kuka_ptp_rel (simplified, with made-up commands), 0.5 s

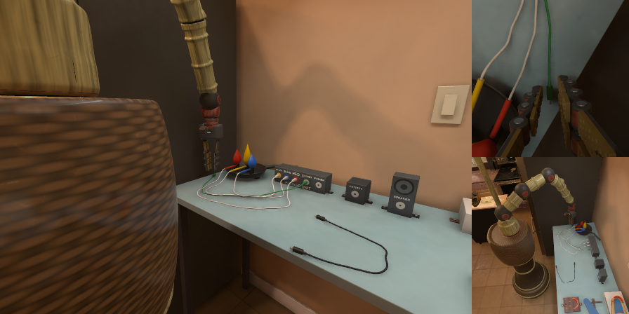R joints -18 59 8 85 0 28 -1, 651 196 55, 0 0 -100, -33 94 0, 21. Torso joints 347. Base. Camera -72 -387 322, 82 52 -24, 54 -84 0

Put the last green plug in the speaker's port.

PTP_REL {A1 0.12, A2 0.13, A3 -0.01, A4 -0.19, A5 -0.01, A6 0.08, A7 -0.11}
